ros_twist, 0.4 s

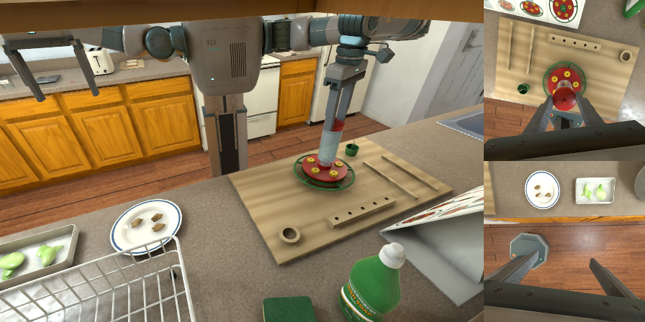R 353 -489 315, 0 0 -100, 0 -100 0, 128. L 530 241 210, 0 0 -100, 49 -87 0, 56. Base. Camera 1059 -147 519, -79 16 -59, 22 98 -3

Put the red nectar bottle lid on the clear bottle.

right_twist: {linear: {x: 0.000, y: 0.000, z: 0.000}, angular: {x: 0.00, y: 0.00, z: 0.00}}
right_gripper: {position: 0.128}
left_twist: {linear: {x: 0.000, y: 0.003, z: -0.001}, angular: {x: 0.00, y: 0.00, z: -1.98}}
left_gripper: {position: 0.046}
cmd_vel: {linear: {x: 0.000, y: 0.000}, angular: {z: 0.000}}
